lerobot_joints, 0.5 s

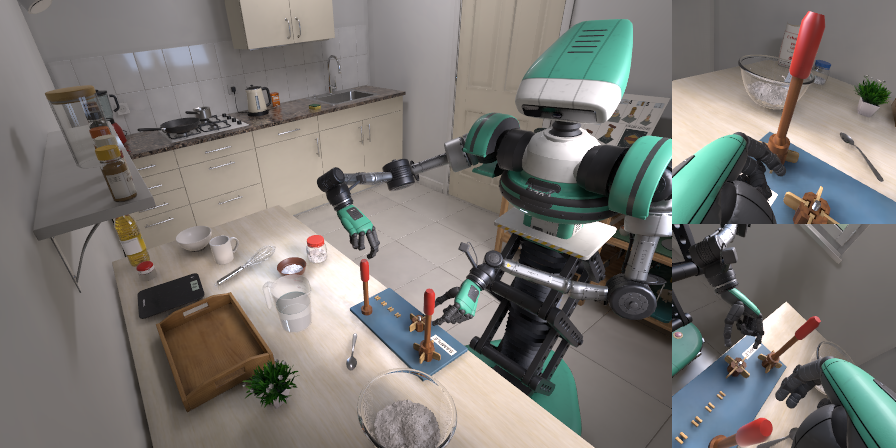R joints 59 47 -34 76 95 -101 -71, 511 -277 250, 0 -1 -100, -6 100 -1, 48, tips 15 15 124, 24 78 126, 7 78 125, -10 40 66, -21 39 60. L joints 14 13 -65 107 -40 -73 131, 412 -83 74, 52 -56 -65, -74 -67 -1, 39, tips 15 -10 124, 15 -84 125, 6 -43 74, -10 -40 66, -21 -39 60. Torso joints 292. Base. Camera 1086 430 855, -49 -72 -49, -79 60 -8
{"right_j1.pos": 59.3, "right_j2.pos": 46.5, "right_j3.pos": -34.3, "right_j4.pos": 76.2, "right_j5.pos": 95.5, "right_j6.pos": -100.5, "right_j7.pos": -71.4, "right_grip.pos": 50, "right_thumb_x.pos": 14.9, "right_thumb_y.pos": 15.3, "right_thumb_z.pos": 124.3, "right_index_x.pos": 23.5, "right_index_y.pos": 78.0, "right_index_z.pos": 125.5, "right_middle_x.pos": 6.7, "right_middle_y.pos": 78.1, "right_middle_z.pos": 125.3, "right_ring_x.pos": -9.6, "right_ring_y.pos": 40.1, "right_ring_z.pos": 66.4, "right_little_x.pos": -21.3, "right_little_y.pos": 39.0, "right_little_z.pos": 59.9, "left_j1.pos": 13.7, "left_j2.pos": 13.1, "left_j3.pos": -64.6, "left_j4.pos": 106.6, "left_j5.pos": -39.7, "left_j6.pos": -72.8, "left_j7.pos": 130.9, "left_grip.pos": 40, "left_thumb_x.pos": 15.1, "left_thumb_y.pos": -10.1, "left_thumb_z.pos": 124.5, "left_index_x.pos": 15.5, "left_index_y.pos": -83.8, "left_index_z.pos": 125.2, "left_middle_x.pos": 6.1, "left_middle_y.pos": -43.5, "left_middle_z.pos": 74.5, "left_ring_x.pos": -9.7, "left_ring_y.pos": -40.2, "left_ring_z.pos": 65.9, "left_little_x.pos": -21.3, "left_little_y.pos": -39.3, "left_little_z.pos": 59.7, "t1.pos": 292.3, "forward.pos": 0.0, "left.pos": 0.0, "turn_left.pos": 0.0}

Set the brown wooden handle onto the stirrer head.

{"right_j1.pos": 57.4, "right_j2.pos": 46.2, "right_j3.pos": -34.6, "right_j4.pos": 75.8, "right_j5.pos": 94.5, "right_j6.pos": -98.6, "right_j7.pos": -72.9, "right_grip.pos": 41, "right_thumb_x.pos": 14.9, "right_thumb_y.pos": 20.1, "right_thumb_z.pos": 124.3, "right_index_x.pos": 23.5, "right_index_y.pos": 73.1, "right_index_z.pos": 125.5, "right_middle_x.pos": 6.5, "right_middle_y.pos": 73.4, "right_middle_z.pos": 125.3, "right_ring_x.pos": -9.6, "right_ring_y.pos": 40.1, "right_ring_z.pos": 66.5, "right_little_x.pos": -21.0, "right_little_y.pos": 39.0, "right_little_z.pos": 60.2, "left_j1.pos": 14.8, "left_j2.pos": 10.6, "left_j3.pos": -64.8, "left_j4.pos": 101.8, "left_j5.pos": -39.9, "left_j6.pos": -70.7, "left_j7.pos": 131.9, "left_grip.pos": 41, "left_thumb_x.pos": 15.2, "left_thumb_y.pos": -9.7, "left_thumb_z.pos": 124.5, "left_index_x.pos": 15.5, "left_index_y.pos": -84.0, "left_index_z.pos": 125.2, "left_middle_x.pos": 6.1, "left_middle_y.pos": -43.5, "left_middle_z.pos": 74.6, "left_ring_x.pos": -9.7, "left_ring_y.pos": -40.2, "left_ring_z.pos": 65.9, "left_little_x.pos": -21.5, "left_little_y.pos": -39.3, "left_little_z.pos": 59.7, "t1.pos": 292.3, "forward.pos": 0.0, "left.pos": 0.0, "turn_left.pos": 0.0}
